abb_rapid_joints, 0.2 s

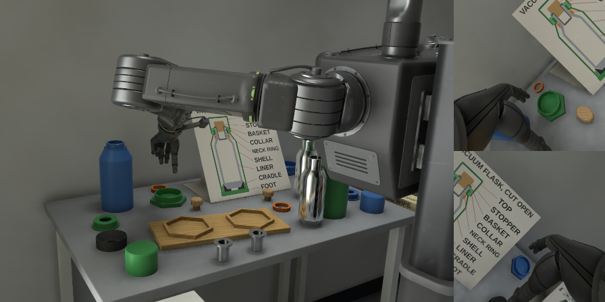R joints 118 61 -123 103 71 -55 56, 574 -317 227, -1 1 -100, 99 -12 -1, 81, tips 13 -11 103, 20 89 104, 5 90 105, -9 34 56, -18 32 50. L joints 96 40 -111 94 64 -47 53, 607 151 138, -1 1 -100, -97 25 2, 81, tips 13 11 103, 20 -89 104, 5 -90 105, -8 -34 56, -18 -32 50. Torso joints 686. Base. Camera -421 787 501, 75 -61 -26, -62 -78 3
T_ROB_R: MoveAbsJ [118.1,61.3,-122.8,102.9,71.2,-55.2,55.8], vmax, fine, tool0;
T_ROB_R: g_MoveTo 80.6;
T_ROB_R: Set_thumb [12.6,-10.6,103.2];
T_ROB_R: Set_index [19.9,88.9,104.3];
T_ROB_R: Set_middle [5.2,89.6,105.3];
T_ROB_R: Set_ring [-8.6,34.0,56.0];
T_ROB_R: Set_little [-18.4,32.5,50.4];
T_ROB_L: MoveAbsJ [96.1,40.3,-111.1,93.6,63.8,-46.6,53.3], vmax, fine, tool0;
T_ROB_L: g_MoveTo 80.6;
T_ROB_L: Set_thumb [12.7,10.6,103.2];
T_ROB_L: Set_index [19.8,-89.0,104.3];
T_ROB_L: Set_middle [5.3,-89.5,105.2];
T_ROB_L: Set_ring [-8.5,-33.7,55.7];
T_ROB_L: Set_little [-18.2,-32.4,50.3];
Set_torso [685.7];
Set_base [0.0,0.0,0.0];

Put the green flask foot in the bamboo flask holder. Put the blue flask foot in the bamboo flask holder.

T_ROB_R: MoveAbsJ [108.4,57.3,-123.9,89.1,69.7,-45.6,54.2], vmax, fine, tool0;
T_ROB_R: Set_thumb [12.5,-10.3,103.3];
T_ROB_R: Set_index [19.9,89.0,104.3];
T_ROB_R: Set_middle [4.8,89.6,105.3];
T_ROB_R: Set_ring [-8.7,34.1,55.9];
T_ROB_R: Set_little [-18.1,32.3,50.5];
T_ROB_L: MoveAbsJ [88.6,29.0,-110.7,73.2,72.0,-36.5,37.8], vmax, fine, tool0;
T_ROB_L: Set_thumb [12.7,10.4,103.3];
T_ROB_L: Set_middle [4.9,-89.6,105.2];
T_ROB_L: Set_ring [-8.5,-33.8,55.6];
T_ROB_L: Set_little [-18.0,-32.4,50.3];
